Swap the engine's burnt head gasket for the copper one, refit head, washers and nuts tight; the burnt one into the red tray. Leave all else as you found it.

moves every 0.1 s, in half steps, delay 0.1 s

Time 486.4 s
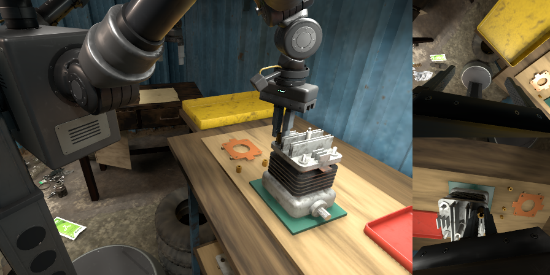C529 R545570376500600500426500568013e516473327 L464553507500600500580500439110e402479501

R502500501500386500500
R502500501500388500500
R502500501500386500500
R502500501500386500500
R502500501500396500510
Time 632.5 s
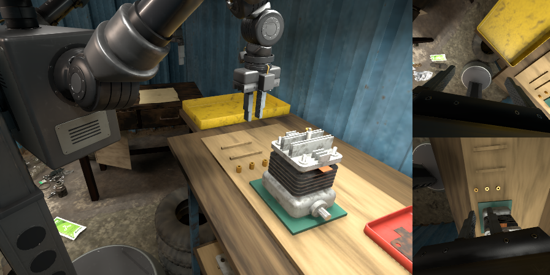C529 R531568397500600500581500558026e521471341 L464553507500600500580500439110e402479500

R477576509500384500500
R490586505502384501500
R497594501502384501500
R501596498500384500500
R500586500500396500500
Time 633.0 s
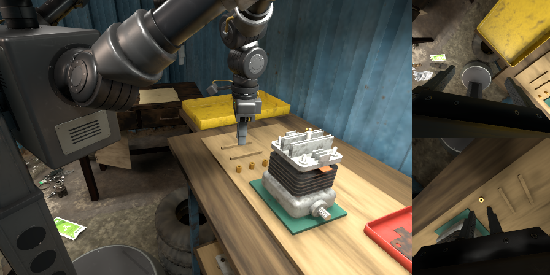C529 R526588399500600500492500600026e530481350 L464553507500600500580500439110e402479501

R500566500500420500500
R500540500503448499500
R498518499501476498500
hold
R500498500500500500500
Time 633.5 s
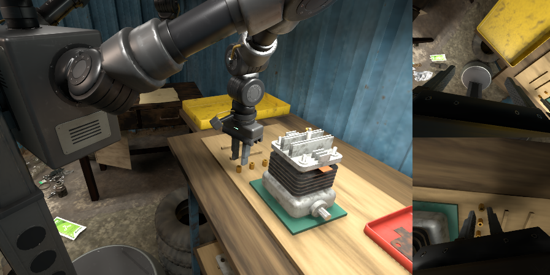C529 R526603399500600500435500576026e537490356 L464553507500600500580500439110e402479501

hold
hold
R500514500
R500528500
R499534502500502500500
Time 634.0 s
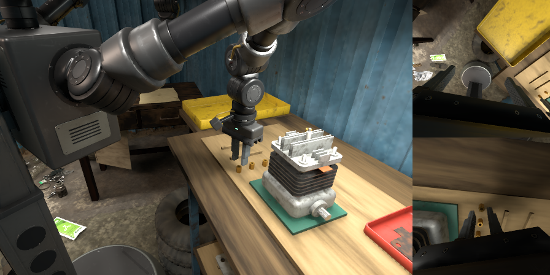C529 R526603399500600500435500576026e537491356 L464553507500600500580500439110e402479501

R501530503
R502520501
hold
R498500499
R498498499500500500474
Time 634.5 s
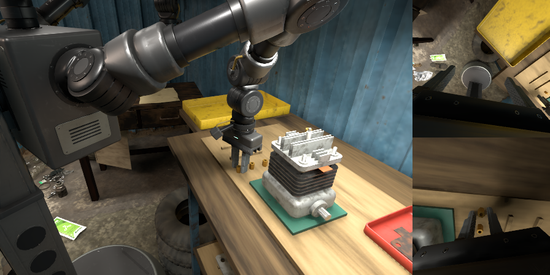C529 R526610399500600500436500577026e540495359 L464553507500600500580500439110e402479501

hold
hold
hold
hold
hold
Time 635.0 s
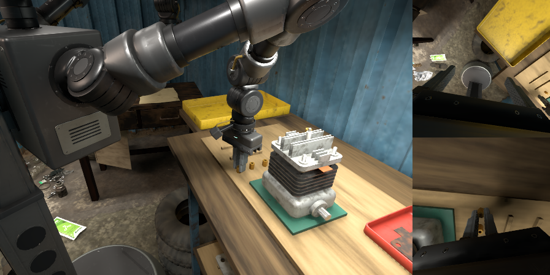C529 R526610399500600500436500577013e539495359 L464553507500600500580500439110e402479501

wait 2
R500480500500496500500
R500458500500488500500
R498428499500470500500
R498410499500454500500
R499396502500444500500
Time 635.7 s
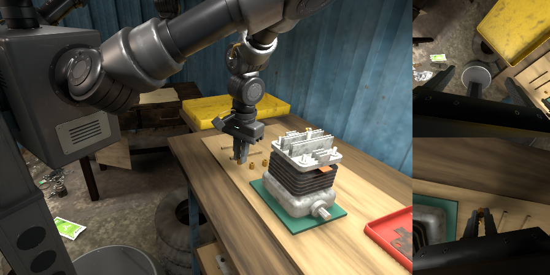C529 R526599399500600500425500566013e537490355 L464553507500600500580500439110e402479500

R500396500500440500500
R500396500500440500500
R502398497497440501500
R510402485497434501500
R520414468500428500500
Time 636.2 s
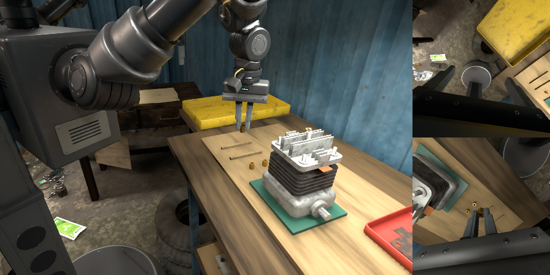C529 R526572399500600500402500519013e525475344 L464553507500600500580500439110e402479500

R537442443500430500500
R549470422500432500500
R558492413497436501500
R559500412498440499500e482522439
R559502412498440499500e474508448
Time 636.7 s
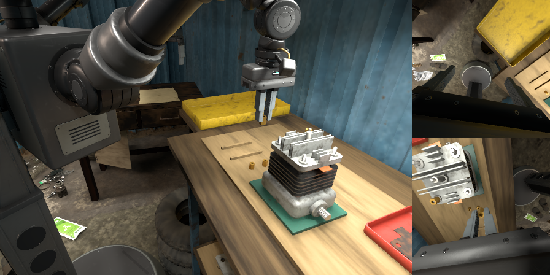C529 R537562382499600501409500460013e517475326 L464553507500600500579500439110e402479501

R557500411498440499500e472504454
R555500410498442499500e469492471
R555502414498444499500e469484482
R543510437498460499500e484490492
R525518464498476496500
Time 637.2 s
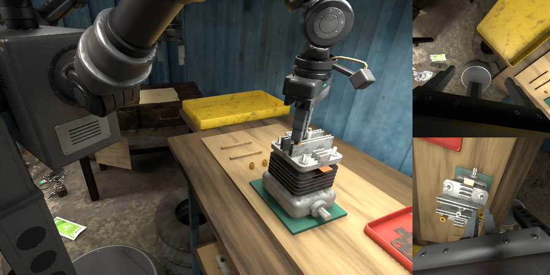C529 R550562360499600501440500420013e510476315 L464553507500600500580500439110e402479500

R511516483
R502508494498496499500
hold
hold
hold
R500506500
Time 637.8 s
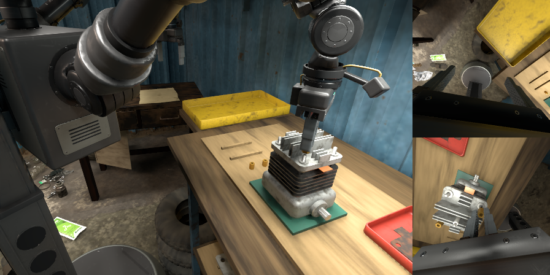C529 R552565357500600500446500416013e509476315 L464553507500600500580500439110e402479500

R500512500
R500514500
R500514500
R500516500
R500516500500508500500
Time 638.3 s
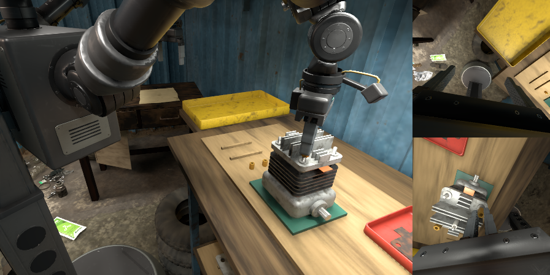C529 R552567357500600500446500416013e511478314 L464553507500600500580500439110e402479500

R500510500500546500500
R500504500500586500500
R500504500500606500500
R500504500500614500500
R500504500500614500500
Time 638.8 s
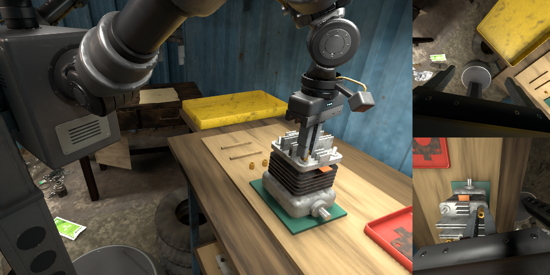C529 R552569357500600500412500452013e512480313 L464553507500600500580500439110e402479500

R500504500500616500500e502504497
R498504499500612500500e496494502
R498504499500614500500
R498504499500614500500
R498504499500614500500
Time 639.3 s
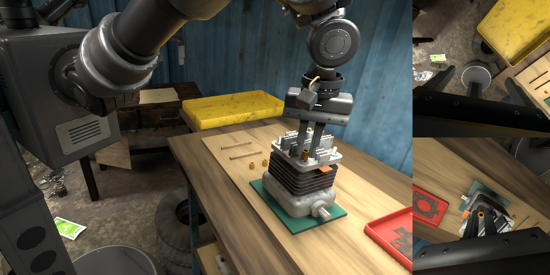C529 R553569357500600500413500549013e512481312 L464553507500600500580500439110e402479500

R498504499500614500500e500494504
R498504499500614500500
R498504499500614500500e500500500
R498504499500614500500
R498504499500614500500e504506498
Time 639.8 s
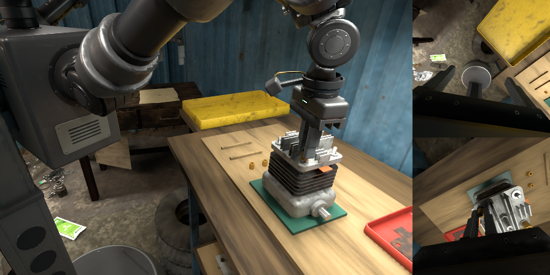C529 R553569357500600500495500600013e513482312 L464553507500600500580500439110e402479501

R498504499500614500500e498492506
R498504499502612501500
R498504499502614501500
R500504500501614503500
R500504500499616502500e502498504
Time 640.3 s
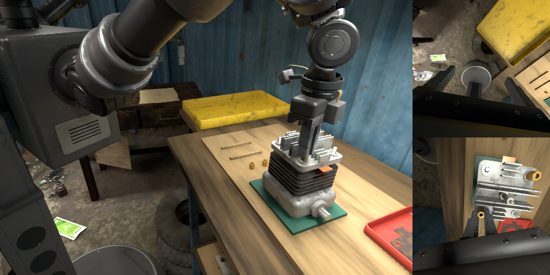C529 R553569357501600500581500559013e513482312 L464553507500600500580500439110e402479501

R500504500500616500500e496488510
R500504500500614500500
R500504500500614500500
R500504500500614500500
R500504500500614500500e500492504
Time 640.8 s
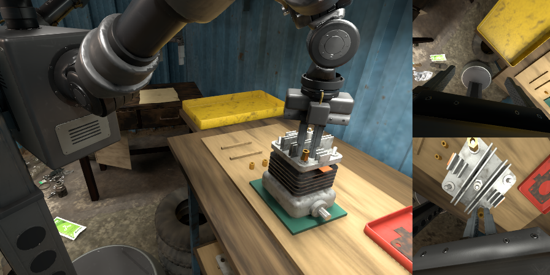C529 R553569357500600500593500462013e513482312 L464553507500600500580500439110e402479500

R500504500500608500500e496486507
R500504500500570500500
R500504500500528500500
hold
R500504500500502500500
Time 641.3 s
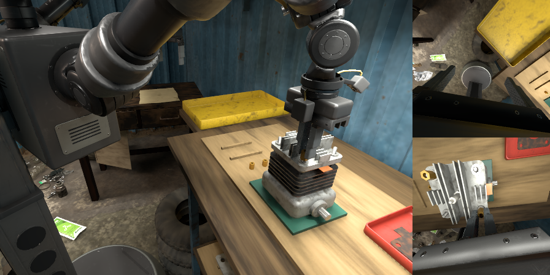C529 R552569357500600500546500411013e513481312 L464553507500600500580500439110e402479501

hold
hold
R500504500502500501510
R500504500500500500506
R500504500500500500500
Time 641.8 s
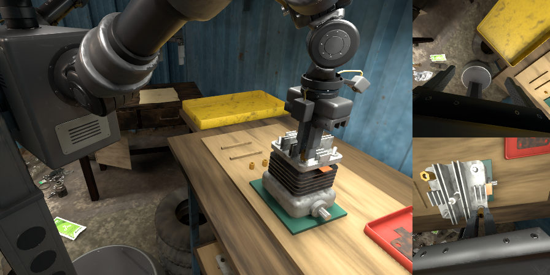C529 R552569357500600500545500411013e513481312 L464553507500600500580500439110e402479501

hold
R499490502
R499472502
R499466502500476500500
R499478502500432500500
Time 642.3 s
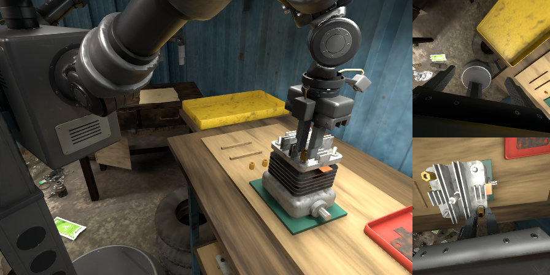C529 R553568356500600500545500411019e512480312 L464553507500600500580500439110e402479500

R500494500500400500500
R501500498500390500500
R501502498500388500500e492482512
R500500500500388500500
R497498501500388500500
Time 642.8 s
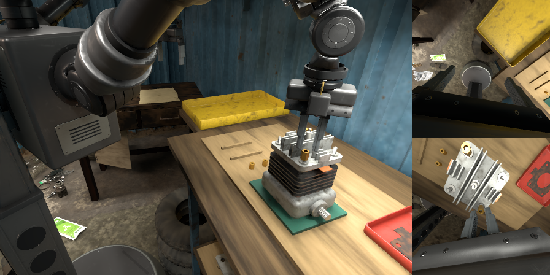C529 R553565357500600500596500471019e510476315 L464553507500600500580500439110e402479500

R497498501500386500500
R500500500500386500500
R500500500500386500500
R500500500501388498500
R500500500501388498500e490482512
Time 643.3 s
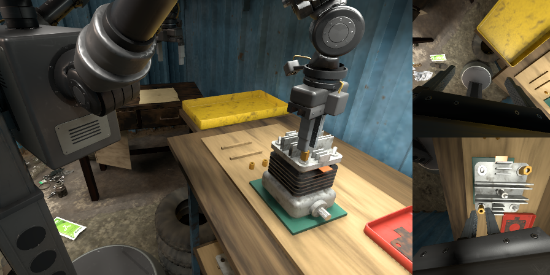C529 R553565357499600500575501566019e508472318 L464553507500600500580500439110e402479501

R500498500500388500500
R498500499500386500500
R500500500500386500500e502506494
R500500500500388500500
R500500500500388500500
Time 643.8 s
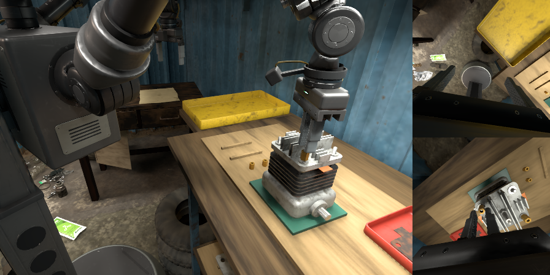C529 R552565357500600500485500599019e507469320 L464553507500600500580500439110e402479500

R500500500500386500500e499496502
R499498502500388500500e503508492
R499498502500388500500
R500500500500386500500
R499500497500388500500e498496503
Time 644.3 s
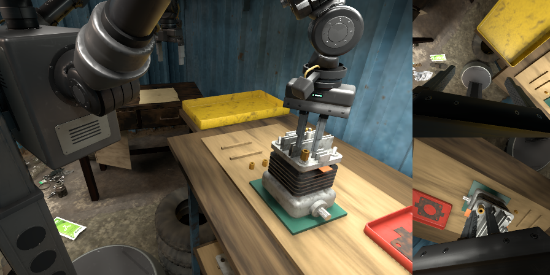C529 R553565357500600500408500540019e507470320 L464553507500600500580500439110e402479500

R498500499502388501500e503506492
R499500502502386501500
R500500500500386500500
R500500500498388499500
R499508502500412500500
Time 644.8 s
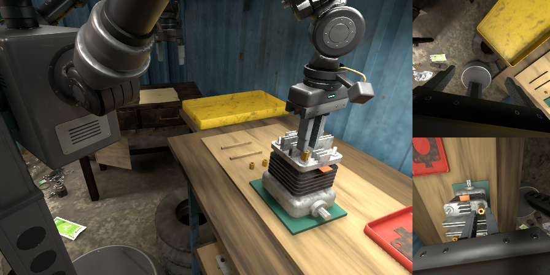C529 R553565356500600500417500444019e506469321 L464553507500600500580500439110e402479501

R498524499500454500500
R498528499500486500500
R501518498
hold
hold
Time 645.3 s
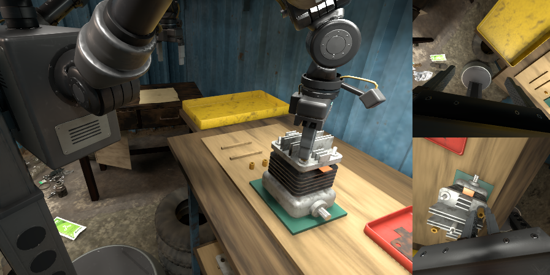C529 R553569356500600500446500416019e508469321 L464553507500600500580500439110e402479501

R499498502500500500481
hold
R500500500
hold
hold
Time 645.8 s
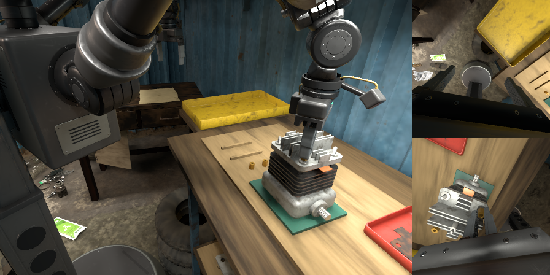C529 R553569357500600500446500416013e508469322 L464553507500600500580500439110e402479501

hold
R500500500500546500500
R500500500500590500500
R500500500500610500500
R500500500500612500500
R500500500500614500500
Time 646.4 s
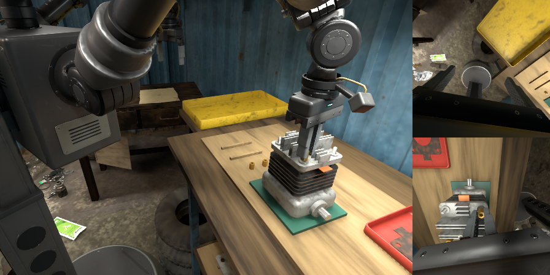C529 R553569357500600500412500452013e509471320 L464553507500600500580500439110e402479501

R500500500500614500500
R500500500500612500500
R500500500500612500500
R500500500500612500500
R500500500500612500500
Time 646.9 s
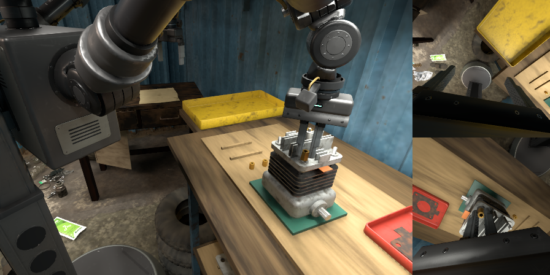C529 R553569357500600500413500549013e510475316 L464553507500600500580500439110e402479501

R500500500500614500500
R500500500500612500500
R500500500500612500500
R500500500500612500500
R500500500500614500500
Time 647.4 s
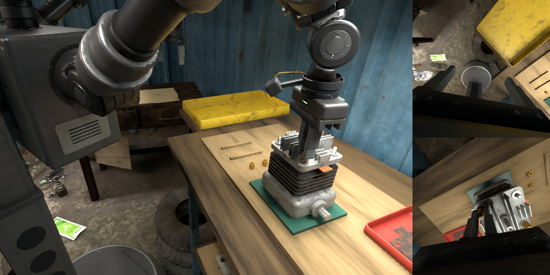C529 R553569357500600500494500600013e512479313 L464553507500600500580500439110e402479501

R500500500500614500500
R500500500500612500500
R500500500500614500500e501504498
R500500500500614500500e495486508
R500500500500614500500
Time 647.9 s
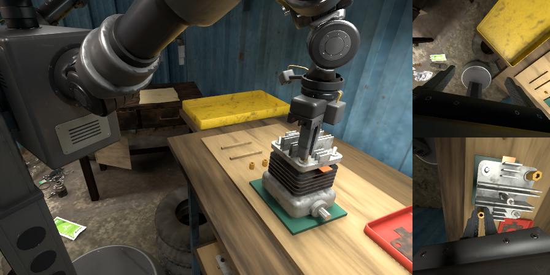C529 R553569357500600500582500558013e513483312 L464553507500600500580500439110e402479501

R500500500500612500500
R500500500500612500500
R500500500500612500500e499496502
R500500500500612500500e495486508
R500500500500614500500
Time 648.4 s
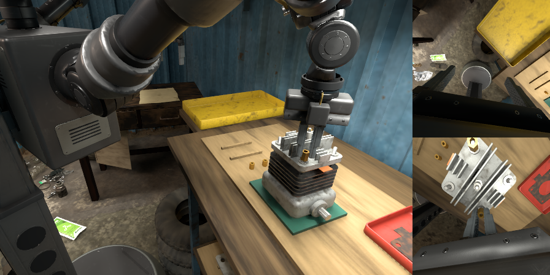C529 R553570357500600500593500462013e513482312 L464553507500600500580500439110e402479500

R500500500500606500510
R500500500500568500506
R500500500500528500500
hold
hold
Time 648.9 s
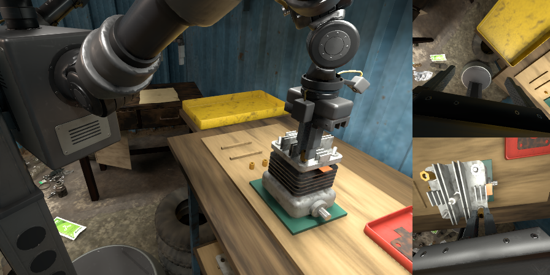C529 R553570357500600500546500411013e513483312 L464553507500600500580500439110e402479500

hold
R498496499
R498482499
R500468500500494500500
R499474502500456500500
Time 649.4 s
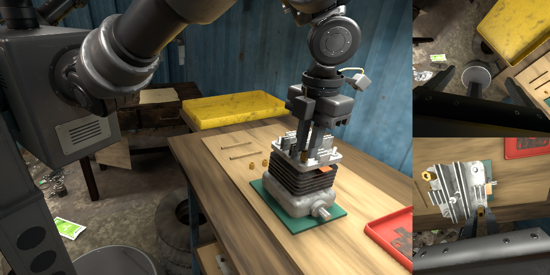C529 R553567356500600500546500411019e513482312 L464553507500600500580500439110e402479500

R499490502500414500500e489478510
R500500500500392500500
R501500498500388500500
R498500499500388500500
R497498501500388500500
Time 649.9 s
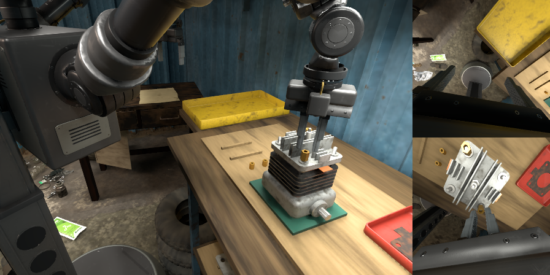C529 R553565357500600500596500471019e510477314 L464553507500600500580500439110e402479500

R498498499500388500500
R500500500500386500500
R500500500500386500500e491482513
R500500500500388500500
R500498500500388500500
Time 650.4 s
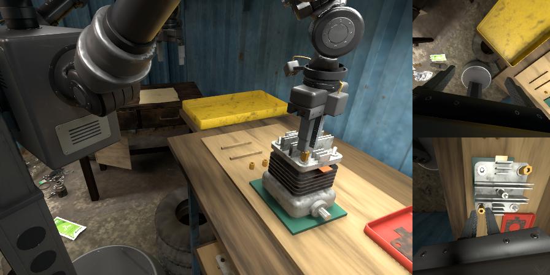C529 R553565357500600500575500566019e509474317 L464553507500600500580500439110e402479500

R500498500500388500500
R500498500501388498500
R500500500500388500500
R500500500500388500500
R500500500500388500500e502502497
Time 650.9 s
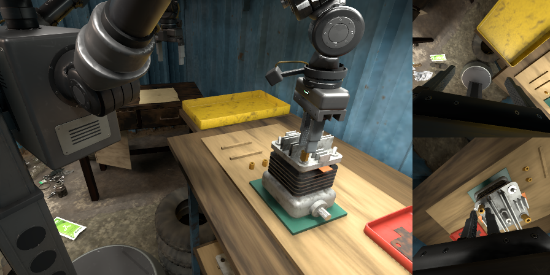C529 R553565356500600500486500599019e507470320 L464553507500600500580500439110e402479500

R499500502500386500500
R500500500502388501500
R498500499500388500500e498500499
R498498499500388500500e501506491
R499498502500386500500
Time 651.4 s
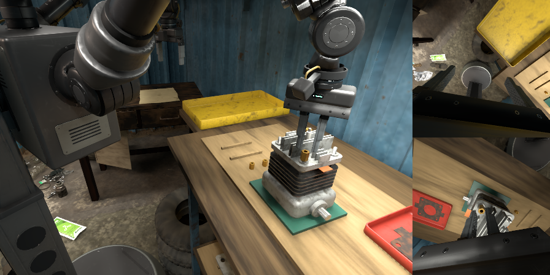C529 R552565357500600500408500540019e507469320 L464553507500600500579500439110e402479501

R500500500500388500500
R500500500500388500500e499500502
R500500500500388500500e502508494
R500500500502386501500
R500502500500392500500
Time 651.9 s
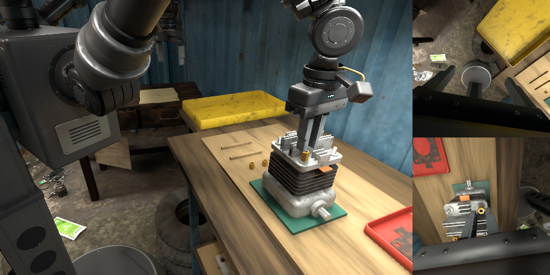C529 R553565357500600500417500445019e507470320 L464553507500600500580500439110e402479500

R500516500500432500500
R499530502500472500500
R498526499
hold
hold
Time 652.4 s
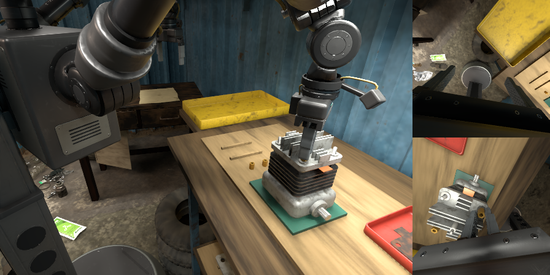C529 R553570356500600500446500416019e508471320 L464553507500600500580500439110e402479500

R499498502500502500481
hold
R499500502500500500500
hold
hold
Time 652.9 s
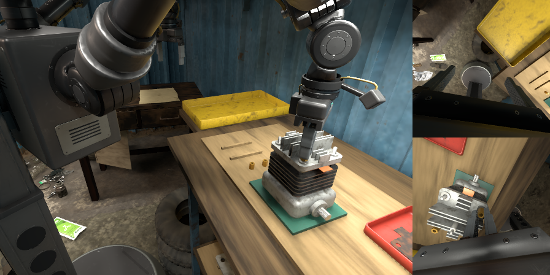C529 R553570357500600500446500416013e509471320 L464553507500600500580500439110e402479500

hold
R500500500500544500500
R500500500500590500500
R500500500500610500500
R500500500500612500500
R500500500500614500500
